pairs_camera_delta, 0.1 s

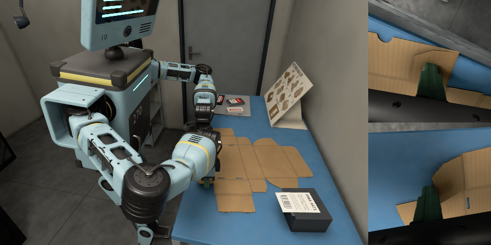R 87 237 791, 3 86 51, 5 -51 86, 0. L 94 123 1022, 4 84 54, 5 -54 84, 0. Base. Camera 672, -4 -85 -53

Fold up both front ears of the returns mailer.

R: position x=+1 y=-26 z=+17 rotation rx=+0.8 ry=-0.1 rz=-0.2 | L: position x=+0 y=+5 z=+3 rotation rx=-0.1 ry=+0.0 rz=+0.2 grip=+1 | base forward=+0 left=+0 turn_left=+0.0
